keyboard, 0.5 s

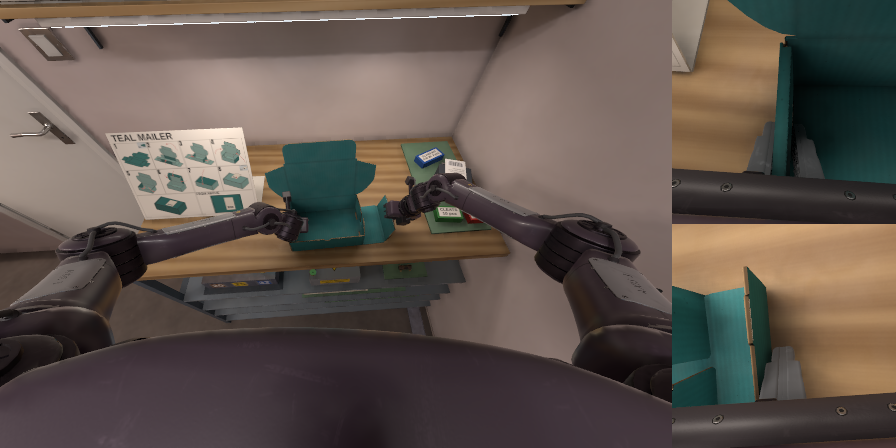R 184 710 464, -32 91 26, 95 30 11, 0. L -159 705 439, -15 82 55, 99 13 8, 16. Base. Head 3 58. Camera 732, 0 85 53, 100 0 0

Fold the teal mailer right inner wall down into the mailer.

R> a32 r54 j2 z38 L> x2
